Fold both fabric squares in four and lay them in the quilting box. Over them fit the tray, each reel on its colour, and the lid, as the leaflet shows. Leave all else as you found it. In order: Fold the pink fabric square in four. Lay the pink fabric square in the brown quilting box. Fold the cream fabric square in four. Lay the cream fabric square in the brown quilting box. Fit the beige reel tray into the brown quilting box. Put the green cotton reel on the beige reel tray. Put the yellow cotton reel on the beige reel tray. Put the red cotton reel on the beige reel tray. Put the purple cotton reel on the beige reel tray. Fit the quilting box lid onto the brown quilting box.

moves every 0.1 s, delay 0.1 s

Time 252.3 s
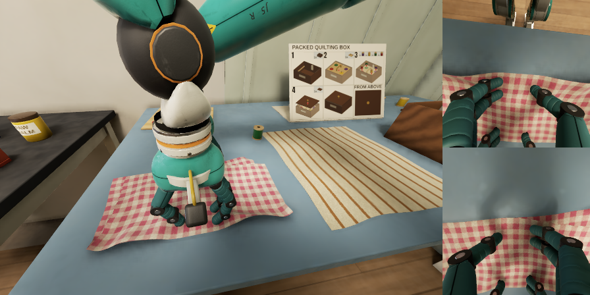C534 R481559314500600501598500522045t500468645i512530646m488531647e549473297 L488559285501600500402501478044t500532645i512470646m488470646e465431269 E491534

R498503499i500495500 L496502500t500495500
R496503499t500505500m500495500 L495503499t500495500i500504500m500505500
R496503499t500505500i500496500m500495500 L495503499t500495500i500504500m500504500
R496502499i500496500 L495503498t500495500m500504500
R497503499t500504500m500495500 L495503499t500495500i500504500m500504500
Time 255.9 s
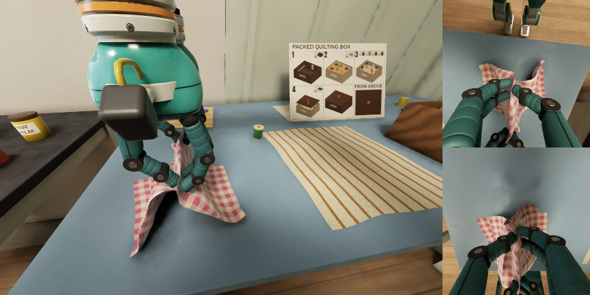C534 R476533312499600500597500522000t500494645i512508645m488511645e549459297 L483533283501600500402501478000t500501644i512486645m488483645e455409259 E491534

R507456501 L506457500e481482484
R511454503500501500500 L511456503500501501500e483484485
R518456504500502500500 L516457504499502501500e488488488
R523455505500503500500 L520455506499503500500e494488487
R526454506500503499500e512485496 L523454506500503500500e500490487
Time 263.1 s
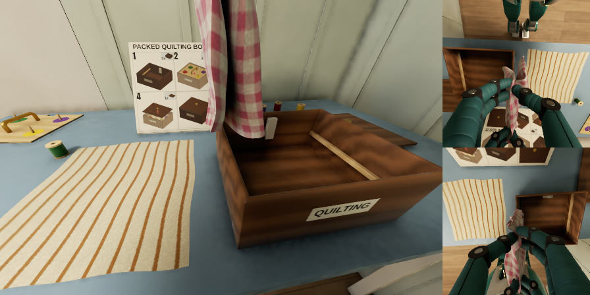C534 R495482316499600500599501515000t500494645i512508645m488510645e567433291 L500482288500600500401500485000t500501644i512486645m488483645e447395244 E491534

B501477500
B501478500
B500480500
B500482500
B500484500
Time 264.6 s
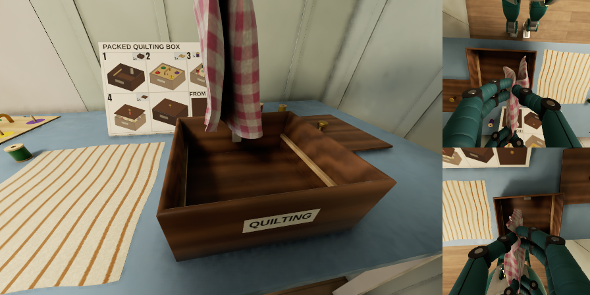C534 R495482316499600500599501515000t500494645i512508645m488510645e567433291 L500482288500600500401500485000t500501644i512486645m488483645e447395244 E491534

hold
hold
hold
hold
hold
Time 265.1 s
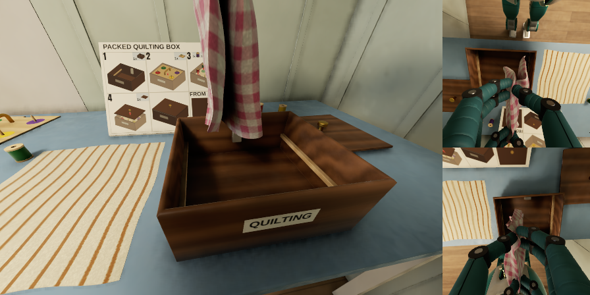C534 R495482316499600500599501515000t500494645i512508645m488510645e567433291 L500482288500600500401500485000t500501644i512486645m488483645e447395244 E491534

hold
hold
hold
hold
hold
R502518501 L502518501
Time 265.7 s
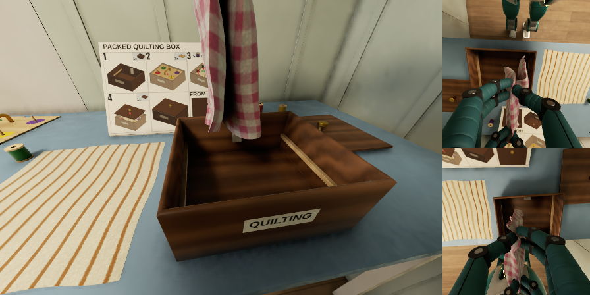C534 R495482316499600500599501515000t500494645i512508645m488510645e567433291 L500482288500600500401500485000t500501644i512486645m488483645e447395244 E491534

R503536502500499500500 L503536502
R502544502 L502544502500499500500
R499540502 L499540502
R494539499 L494538499
R489537498 L490537498
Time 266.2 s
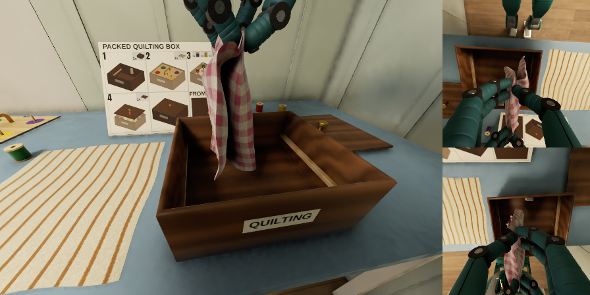C534 R496499317499600500599501516000t500494645i512508645m488509645e568441294 L500499289500600500401500484000t500501644i512486645m488483645e451399249 E491534

R487536498 L487536498500500500500
R489535499 L489535498
R500533500 L500532500
R513530502 L513530502
R523527503 L523528503
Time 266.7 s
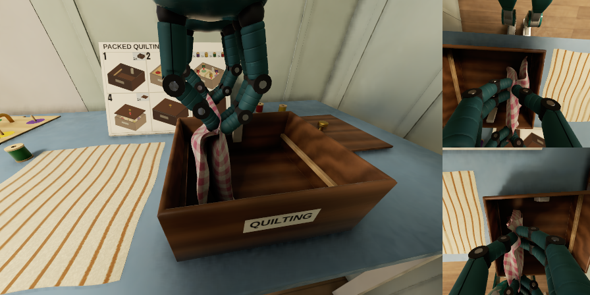C534 R492518316500600500599500516000t500494645i512508645m488509645e565451296 L496518288500600500401500484000t500501644i512486645m488483645e455406256 E491534

R528527504e522509498 L527527504
R528527504 L528526505
R527527504 L528527504
R528527504 L528527504
R529526504 L528527504
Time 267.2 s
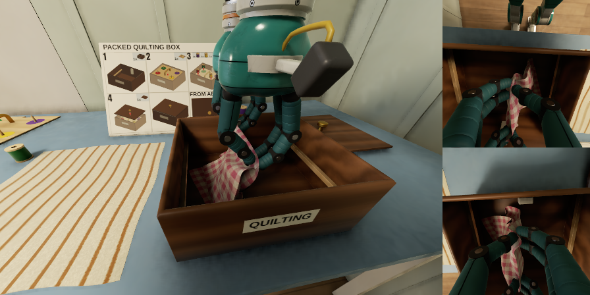C534 R504531318499600501599501516000t500494645i512508645m488509645e575457296 L508531290500600500401500483000t500501644i512486645m488483645e469419262 E491534

R528526504 L528527504
R527526504 L527526504
R525524504 L525524504
R521521504 L521520503
R515515502 L515514502501501500500
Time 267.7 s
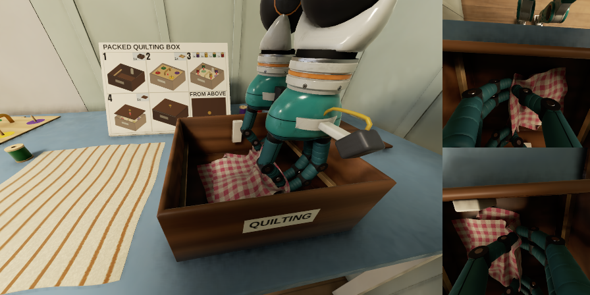C534 R520547321499600501599501516000t500494645i512508645m488509645e586464293 L524547293500600499401500483000t500501644i512486645m488483645e481435264 E491534

R509508502 L509509502
R504503501 L504504501
L501501500
R500500500
hold
Lt500486492
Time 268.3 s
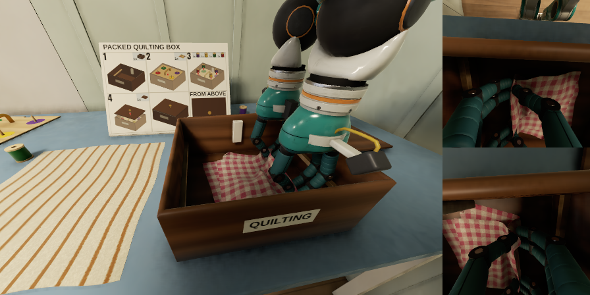C534 R524551322499600501599501516000t500494645i512508645m488509645e589466292 L529551293500600500401500484000t500501644i512486645m488483645e484441264 E491534

R500499500t500506495i500497498m500498498 L500499500t500497496i500506498m500504499
Rt500487500i500513501m500513501 Lt500517501i500492500m500493501
R500498500t500477501i500523502m500523502 L500498500t500531502i500482501m500485502
R500498500t500473502i500526502m500524502 L500498500t500531503i500479502m500483502
R500498500t500480501i500517501m500516501 L500498500t500521501i500486501m500488501
R499495500m500507500 L500495500
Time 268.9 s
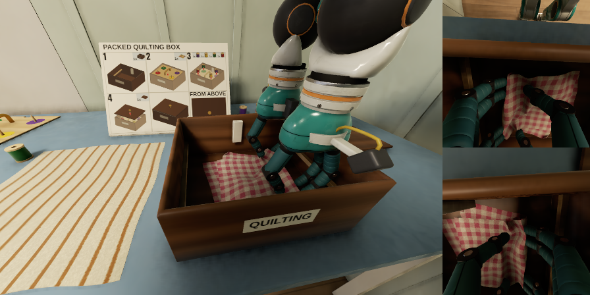C534 R524551322499600501599501516033t500476645i512525647m488526647e589465292 L529550293500600500401500484035t500525646i512473646m488472647e484440264 E491534

R496478500 L497478500
R493460499 L493459500
R491449498 L491449499
R491449498e497472499 L490449498e478464494
R493456499499504500500e496475499 L485456500499504500500e474470496
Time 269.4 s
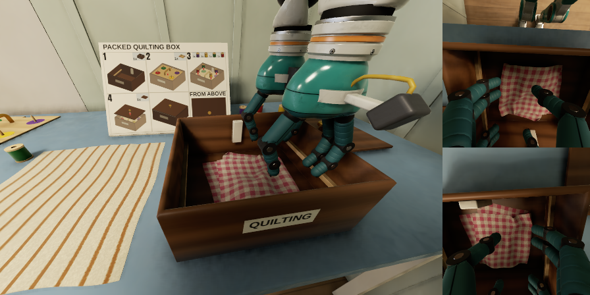C534 R522536321499600501599501516050t500466645i512533647m488533647e589458291 L527535293500600501401500484050t500534646i512467647m488467647e480428262 E491534

R495465500499510500500 L477465504499509500500
R497479501500518500500 L466479508499517500500
R500492501500525500500 L457492510499525500500
R501499501499528499500 L452498511499529501500
R501498502500528499500 L451498512500529501500
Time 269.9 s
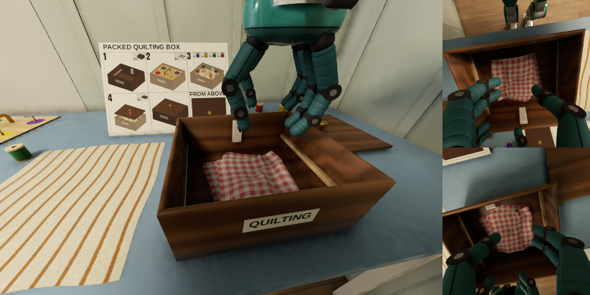C534 R520520321499600501600501491050t500466645i512533647m488533647e589449291 L512520295501600500400501509050t500534645i512467646m488467647e462416262 E491534

R501498501500528500500 L452499512500528500500
R501498501500529500500 L451499511499528500500
R501499501500529500500 L452499511499529501500
R501499501500529500500e499494499 L452499512500529501500
R501499501500529500500 L452498512500528501500
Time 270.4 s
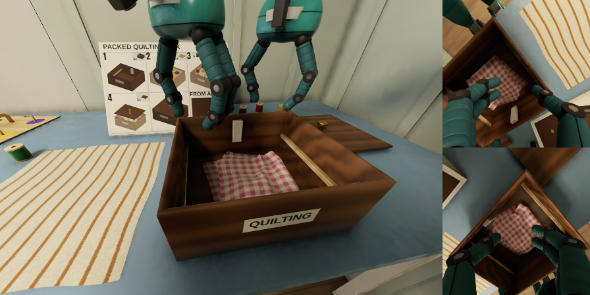C534 R520519322500600501581501442050t500466645i512533647m488533647e588448291 L486519302501600500419501558050t500534645i512467646m488467647e437417265 E491534

R501498501500529500500 L452498511499529500500
R501498501499528500500 L452499511499529500500
R501498502499528500500 L453499512500528500500
R501499502500526500500 L457498511500526501500
R501499501500522500500 L463499509500522501500
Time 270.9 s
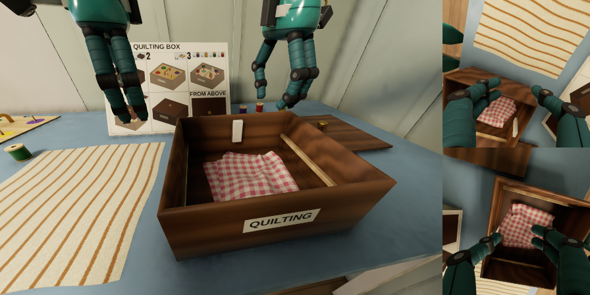C534 R521518322500600500540500408050t500466645i512533647m488533647e588446290 L460518308501600500459501591050t500534645i512467646m488467647e414422262 E491534

R501499500500515500500 L474499506500516500500
R501500500500509500500 L484499504500510500500
R500500500500504500500 L493500502
hold
hold
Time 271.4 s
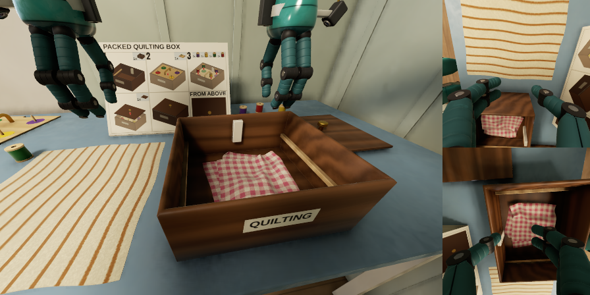C534 R521518323499600500516500401050t500466645i512533647m488533647e588445290 L447518311500600500484500599050t500534645i512467646m488467647e405425260 E491534

hold
B500502500
B500506500
B499511500
B499516500
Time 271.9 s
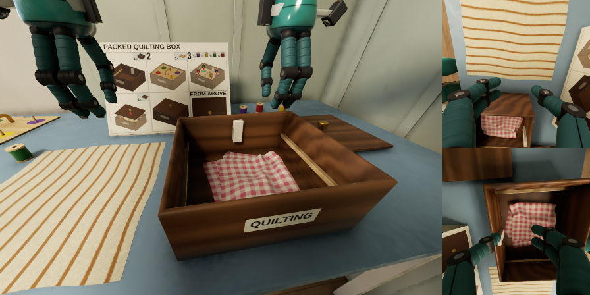C534 R521518323499600500516500401050t500466645i512533647m488533647e588445290 L447518311500600500484500599050t500534645i512467646m488467647e405425260 E491534

R499500499 B499520500
B499524500
B498527500
L499500500 B498530500
B498532500
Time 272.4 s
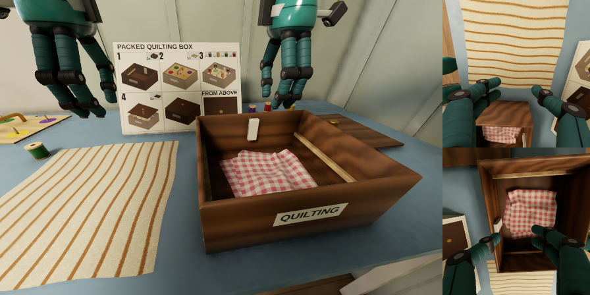C534 R521518322499600500516500401050t500466645i512533647m488533647e588445290 L447518311500600500484500599050t500534645i512467646m488467647e405425259 E491534

B498535500
B498537500
B498538500
B498538500
B497537500
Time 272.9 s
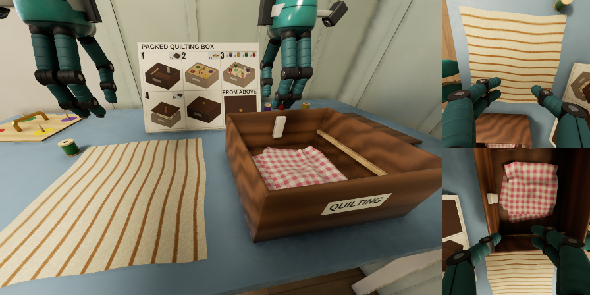C534 R521518322499600500516500401050t500466645i512533647m488533647e586446290 L447518311500600500484500599050t500534645i512467646m488467647e403425259 E491534

B497537500
B498537500
B498535500
B498532500
B498530500
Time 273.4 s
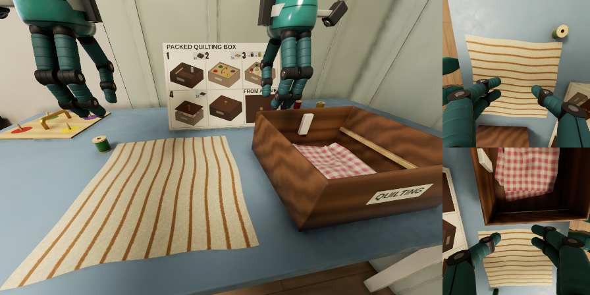C534 R521518322499600500516500401050t500466645i512533647m488533647e589446290 L447518311500600500484500599050t500534645i512467646m488467647e406425260 E491534

B499527500
B499524500
B499519500
B499515500
B499511500
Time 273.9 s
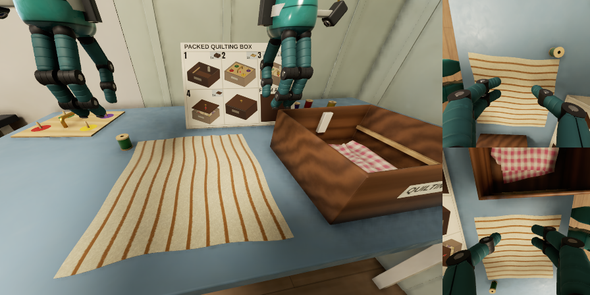C534 R521518322500600500516500401050t500466645i512533647m488533647e589446290 L447518311500600500484500599050t500534645i512467646m488467647e406425260 E491534

B499507500
hold
hold
hold
R498519500 L501519499
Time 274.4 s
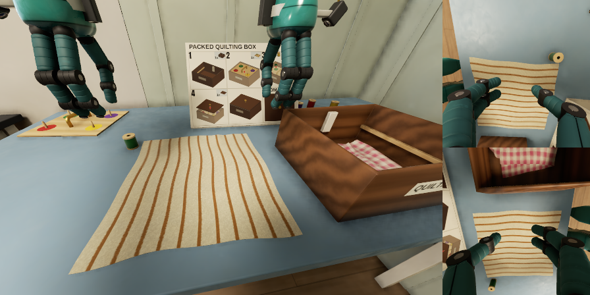C534 R521518322499600500516500401050t500466645i512533647m488533647e589446290 L447518311500600500484500599050t500534645i512467646m488467647e406425260 E491534

R494538499 L500539498
R493548498 L500549498
R494545499500499500500 L501546499
R495546499 L502545498
R495545498 L501545497
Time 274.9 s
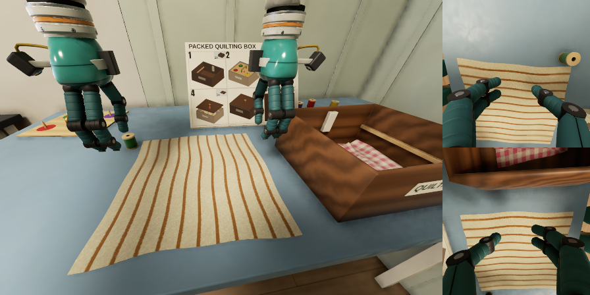C534 R519536322500600500517500401050t500466645i512533647m488533647e585455293 L448536310500600500484500599050t500534645i512467646m488467647e407434265 E491534

R496539498 L500540498
R497533499 L501533499500499500500e509518509
R498525500 L501524499
R500518500 L500518500
R501512500 L500512499
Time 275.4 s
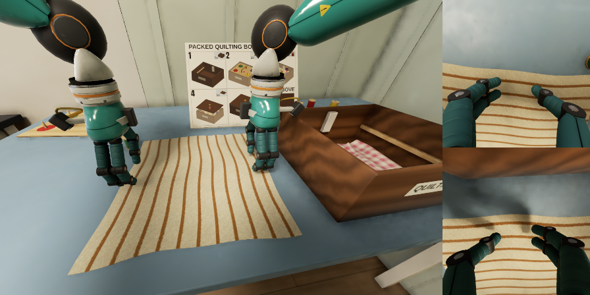C534 R517556321500600500517500401050t500466645i512533647m488533647e580466295 L448555310500600499483501599050t500534645i512467646m488467647e411446271 E491534

R500507500 L500507500
R500503500
L499502500
hold
Lm500501500
